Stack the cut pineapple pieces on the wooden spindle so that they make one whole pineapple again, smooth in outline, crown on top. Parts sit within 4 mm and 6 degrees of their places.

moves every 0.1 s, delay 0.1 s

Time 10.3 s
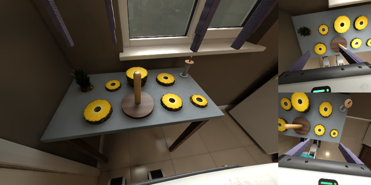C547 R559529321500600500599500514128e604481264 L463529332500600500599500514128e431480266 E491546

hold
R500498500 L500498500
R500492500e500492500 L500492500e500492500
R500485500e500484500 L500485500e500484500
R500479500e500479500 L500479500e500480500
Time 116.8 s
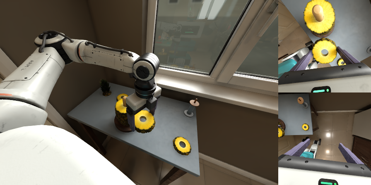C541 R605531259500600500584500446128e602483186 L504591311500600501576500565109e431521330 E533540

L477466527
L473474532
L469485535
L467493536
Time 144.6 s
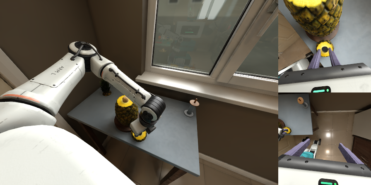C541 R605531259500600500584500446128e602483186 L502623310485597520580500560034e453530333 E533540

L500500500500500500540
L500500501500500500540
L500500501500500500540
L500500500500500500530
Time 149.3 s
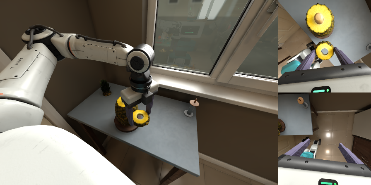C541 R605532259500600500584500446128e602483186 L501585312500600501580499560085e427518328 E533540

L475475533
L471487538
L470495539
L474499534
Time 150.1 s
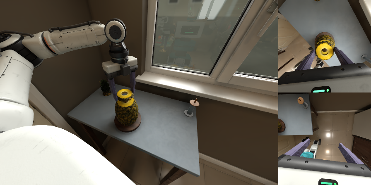C541 R605531259500600500584500446128e602483186 L483578335500600500580500560085e410523322 E533540

hold
L501507500
L501514499500499499500
L500515499
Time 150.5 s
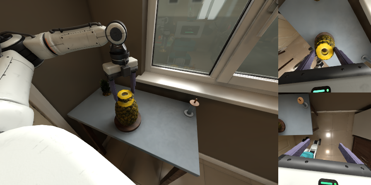C541 R605531259500600500584500446128e602483186 L483581335500600500580500560085e410524322 E533540

L500513500e498501499
L500513500
L500511500
L500506500
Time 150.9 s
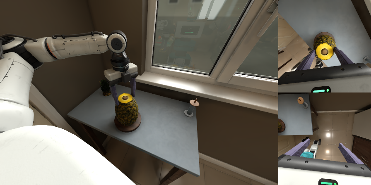C541 R605531259500600500584500446128e602483186 L483586335500600501579499561085e410525322 E533540

hold
hold
L501500500500500500516
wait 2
L500500500
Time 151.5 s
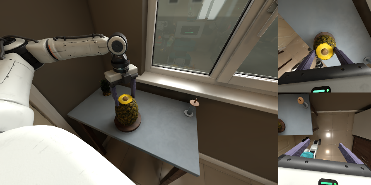C541 R605531259500600500584500446128e602483186 L484587335500600500579500561100e410525322 E533540

L499498500
L499486501
L497476505
L486482518
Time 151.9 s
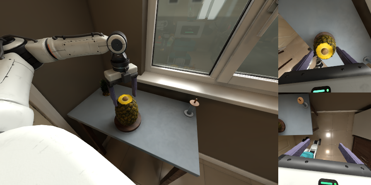C541 R605531259500600500584500446128e602483186 L483585335500600500579500561101e410525322 E533540

L474495532
L469505539
L469511539
L471518537
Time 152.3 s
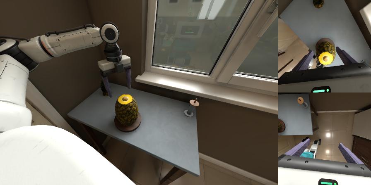C541 R605531259500600500584500446128e602483186 L473582349501600500579500561101e404528319 E533540

L473524536e493506496
L473527535
L473527534
L473528533
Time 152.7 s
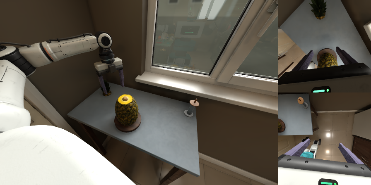C541 R605532259500600500584500446128e602483186 L461592365501600500580500561101e402531318 E533540

L474528534
L474528534
L475527533
L479523528
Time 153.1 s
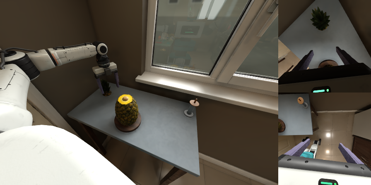C541 R605532259500600500584500446128e602483186 L449604379500600499579500561101e404535320 E533540

L485517521
L492508512
L498502504
hold
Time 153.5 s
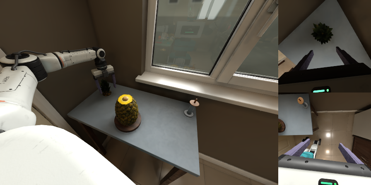C541 R605532259500600500584500446128e602483186 L443610387500600500580500561101e406536322 E533540

hold
L494508508e506498504
L487517517
L483522524500501500500
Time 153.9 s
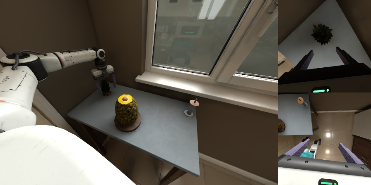C541 R605532259500600500584500446128e602483186 L441613390500600500579500561101e409536323 E533540

L481522526
L483516524
L486509519
L492504511
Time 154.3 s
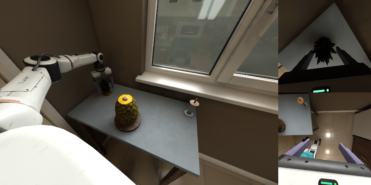C541 R605531259500600500584500446128e602483186 L434620399501600499580500560101e417540327 E533540

hold
hold
hold
L499500500500500501497
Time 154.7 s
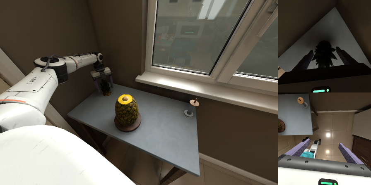C541 R605531259500600500584500446128e602483186 L432621402500600500580500560101e420541329 E533540

hold
hold
L501500500500500500497
hold
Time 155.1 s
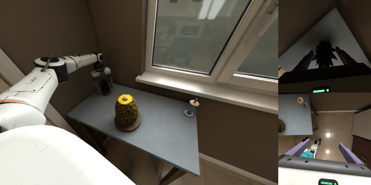C541 R605531259500600500584500446128e602483186 L432621402499600500580501560095e420541329 E533540

L500500500500500500497
hold
L500500500500500500497
L500500500
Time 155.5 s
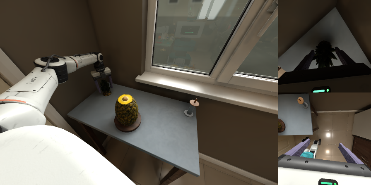C541 R605531259500600500584500446128e602483186 L432621402499600500580501560089e420541329 E533540

L500500500500500500497
hold
L500500500500500500497
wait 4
L502490498
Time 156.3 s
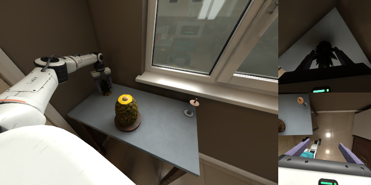C541 R605531259500600500584500446128e602483186 L432621402499600500580501560086e420541329 E533540

L505479494
L512471484
L519468475
L523466470
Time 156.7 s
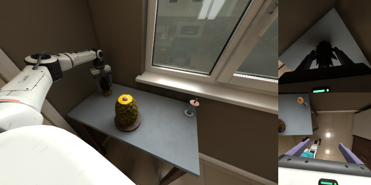C541 R605531259500600500584500446128e602483186 L436612397499600500580501560086e412536325 E533540

L524465468e480486487
L524464467e484486488
L525464467
L525464468
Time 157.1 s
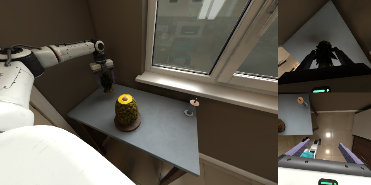C541 R605531259500600500584500446128e602483186 L446596383499600501580500560086e404530320 E533540

L525465468
L525465468
L525464468
L527465467499500499500
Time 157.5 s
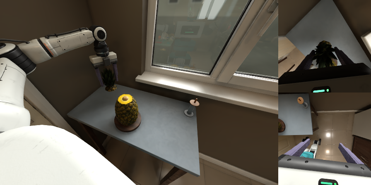C541 R605531259500600500584500446128e602483186 L457581369499600501580500560086e403527319 E533540

L527468465
L529476463e507487502
L531484460e509487503
L533492458e510490504
